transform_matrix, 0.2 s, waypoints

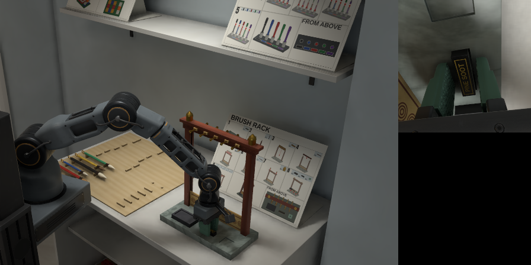R 244 -519 38, -1 -1 -100, -96 27 0, 28. Base. Camera -915 -1003 986, 82 37 -43, 42 -91 2
matrix: -0.274 -0.962 -0.005 0.244 -0.962 0.274 -0.012 -0.519 0.013 0.002 -1.000 0.038; gripper: 0.028
base: 0.000 0.000 0.000

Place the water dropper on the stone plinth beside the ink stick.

matrix: -0.272 -0.962 -0.007 0.247 -0.962 0.273 -0.012 -0.513 0.013 0.004 -1.000 0.048; gripper: 0.046
